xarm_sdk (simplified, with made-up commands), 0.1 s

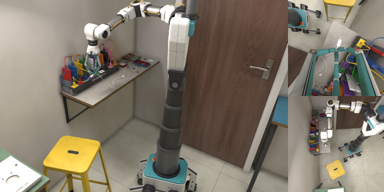R 564 -120 996, 3 -1 -100, 93 -36 3, 4, tips 0 -6 200, 8 5 199, -7 5 200. Base. Camera -104 1242 1737, 20 -83 -52, -97 -25 4
arm.set_servo_cartesian([564.1, -120.4, 995.8, 178.3, 0.0, 68.8])
arm.set_gripper_position(19)
arm.move_thumb(0.0, -6.5, 199.8)
arm.move_index(8.5, 5.5, 199.4)
arm.move_middle(-6.5, 5.4, 200.3)
base.move(0.0, 0.0, 0.0)

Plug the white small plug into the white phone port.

arm.set_servo_cartesian([570.1, -94.7, 961.6, 179.0, -0.1, 67.8])
arm.set_gripper_position(0)
arm.move_thumb(0.0, -0.3, 197.8)
arm.move_index(3.3, 1.5, 197.3)
arm.move_middle(0.5, -0.6, 197.2)
